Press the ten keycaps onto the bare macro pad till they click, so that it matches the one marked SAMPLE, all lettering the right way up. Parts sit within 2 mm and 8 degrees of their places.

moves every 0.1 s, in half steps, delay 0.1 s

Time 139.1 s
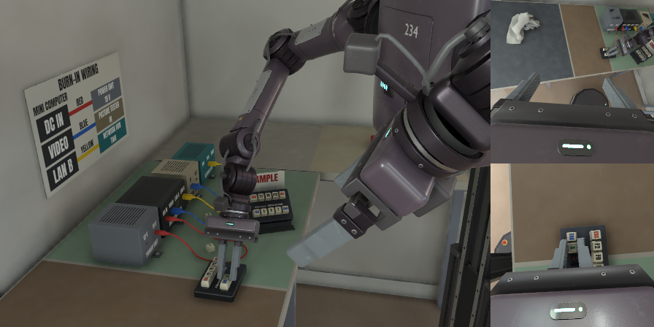C524 R483668471486584447403500525017e522565562 L514566357447573543549484586110e628523336

hold
R504496502
R504484502e497488503
R501472507501502501500
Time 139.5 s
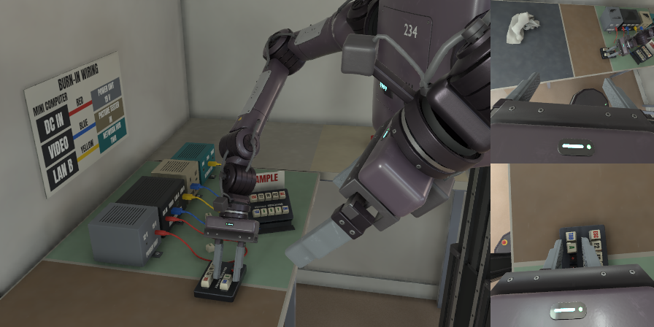C524 R483668472486584447403500525033e522565562 L514566357447573543549484586110e628523336

R498468530512514507500
R491472555525526512500
R486480579533538518500
R484486594535544522500
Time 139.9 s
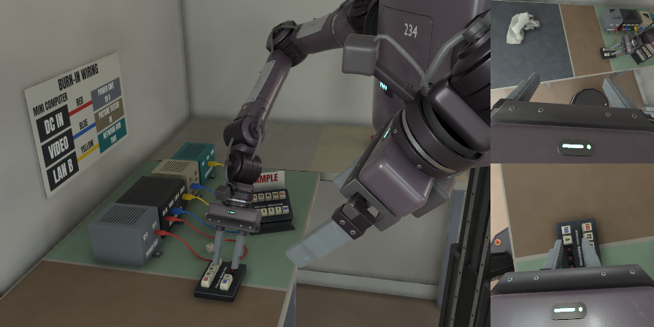C524 R482662478477588458406492534033e525560565 L514566357447573543549484586110e628523336

R484492606529548522500
R481496614523550519500
R480498620515548513500
R479500621505546506500
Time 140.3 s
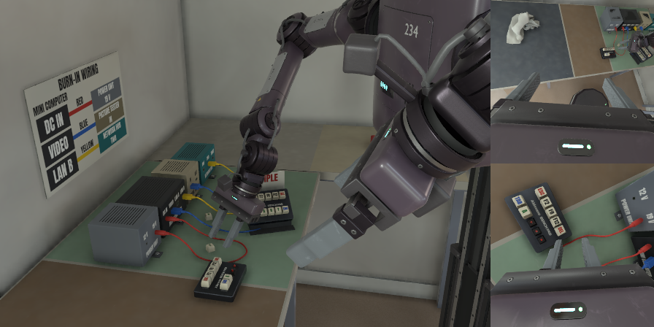C524 R477660500454588490427468560033e532557570 L514566357447573543549484586110e628523336

R479504618496544496500
R481506614488540487500
R481508608481536480500
R482512601477534475500
